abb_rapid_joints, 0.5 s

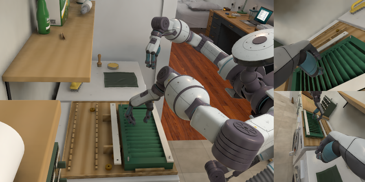R joints 93 88 -31 118 116 -79 -22, 554 -400 191, 0 -1 -100, 57 82 -1, 0, tips 22 51 153, 34 64 155, 9 63 154. L joints 143 40 -94 123 70 -83 84, 679 35 108, -4 -1 -100, -100 1 4, 36, tips 21 -30 153, 29 -86 155, 5 -86 155. Torso joints 269. Base. Camera 873 1059 825, -14 -87 -48, -99 12 7
T_ROB_R: MoveAbsJ [93.4,88.3,-30.9,118.4,115.7,-79.3,-21.7], vmax, fine, tool0;
T_ROB_R: g_MoveTo 0.0;
T_ROB_R: Set_thumb [21.5,50.8,152.6];
T_ROB_R: Set_index [33.8,63.7,154.6];
T_ROB_R: Set_middle [8.5,63.0,153.8];
T_ROB_L: MoveAbsJ [143.4,40.1,-94.4,122.6,69.7,-83.3,83.8], vmax, fine, tool0;
T_ROB_L: g_MoveTo 35.5;
T_ROB_L: Set_thumb [21.2,-30.1,153.3];
T_ROB_L: Set_index [29.4,-85.6,154.5];
T_ROB_L: Set_middle [5.2,-86.4,154.9];
Set_torso [269.3];
Set_base [0.0,0.0,0.0];

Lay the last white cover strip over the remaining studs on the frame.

T_ROB_R: MoveAbsJ [93.5,88.3,-30.8,118.4,115.8,-79.3,-21.7], vmax, fine, tool0;
T_ROB_R: g_MoveTo 0.1;
T_ROB_R: Set_thumb [21.5,52.5,152.2];
T_ROB_R: Set_index [33.0,61.9,154.0];
T_ROB_R: Set_middle [9.0,63.1,153.6];
T_ROB_L: MoveAbsJ [141.4,35.4,-95.9,107.0,68.7,-78.4,74.1], vmax, fine, tool0;
T_ROB_L: Set_thumb [21.0,-29.4,153.3];
T_ROB_L: Set_middle [5.2,-86.5,154.8];
Set_base [-0.1,0.0,0.0];
